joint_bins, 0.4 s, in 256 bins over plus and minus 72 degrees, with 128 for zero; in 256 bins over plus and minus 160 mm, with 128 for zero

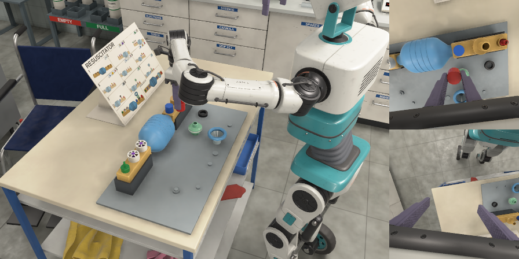R joints 145 37 -112 89 -48 105 -132, 406 -211 404, 0 0 -100, 0 100 0, 128. L joints 109 50 -105 94 -78 89 59, 488 278 164, -1 0 -100, 28 -96 0, 35. Torso joints 401. Base. Camera -293 1119 984, 50 -59 -64, -77 -64 -1

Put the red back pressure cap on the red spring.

128 128 128 128 128 128 128 255 126 91 129 88 136 130 204 58 128 128 128 128
